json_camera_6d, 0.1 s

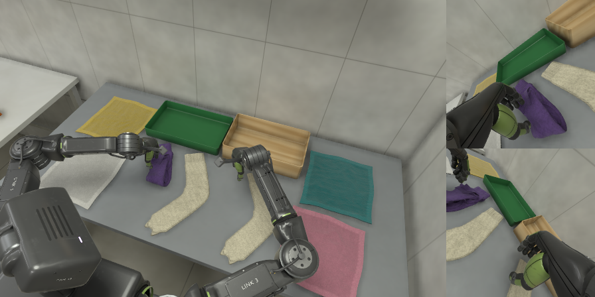R 53 80 1069, -4 67 75, -17 -74 65, 46, tips 15 16 125, 21 77 125, 4 78 125, -13 78 122, -27 80 109. L -268 46 1136, -3 68 73, -16 72 -67, 36, tips 15 -21 124, 21 -72 125, 4 -72 126, -13 -73 122, -28 -75 109. Base. Camera 972, 3 -67 -74
{"right": {"position": [0.053, 0.080, 1.069], "rotation": [-0.985, 0.097, -0.139, -0.165, -0.740, 0.652], "gripper": 0.046, "thumb": [0.015, 0.016, 0.125], "index": [0.021, 0.077, 0.125], "middle": [0.004, 0.078, 0.125], "ring": [-0.013, 0.078, 0.122], "little": [-0.027, 0.080, 0.109]}, "left": {"position": [-0.268, 0.046, 1.136], "rotation": [0.986, 0.142, -0.084, -0.161, 0.722, -0.673], "gripper": 0.036, "thumb": [0.015, -0.021, 0.124], "index": [0.021, -0.072, 0.125], "middle": [0.004, -0.072, 0.126], "ring": [-0.013, -0.073, 0.122], "little": [-0.028, -0.075, 0.109]}, "base": [0.000, 0.000, 0.000]}

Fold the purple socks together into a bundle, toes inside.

{"right": {"position": [0.053, 0.080, 1.069], "rotation": [-0.985, 0.098, -0.139, -0.165, -0.740, 0.652], "gripper": 0.046, "thumb": [0.015, 0.016, 0.124], "index": [0.021, 0.078, 0.125], "middle": [0.004, 0.078, 0.125], "ring": [-0.013, 0.077, 0.122], "little": [-0.028, 0.080, 0.109]}, "left": {"position": [-0.265, 0.018, 1.158], "rotation": [0.997, 0.077, -0.026, -0.074, 0.737, -0.672], "gripper": 0.031, "thumb": [0.015, -0.023, 0.124], "index": [0.021, -0.069, 0.125], "middle": [0.004, -0.069, 0.126], "ring": [-0.013, -0.070, 0.122], "little": [-0.028, -0.072, 0.109]}, "base": [0.000, 0.000, 0.000]}
